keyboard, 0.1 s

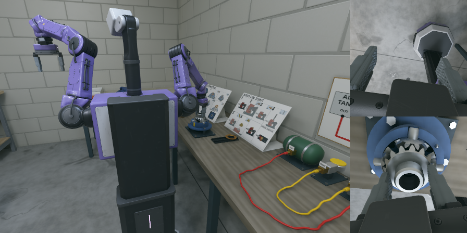R 180 417 1205, 0 100 0, 56 0 -83, 56. L -661 72 965, 0 100 0, 95 0 30, 94. Base. Camera 556, 0 34 94, 100 1 0

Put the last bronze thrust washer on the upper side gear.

R> d2 r14 s2
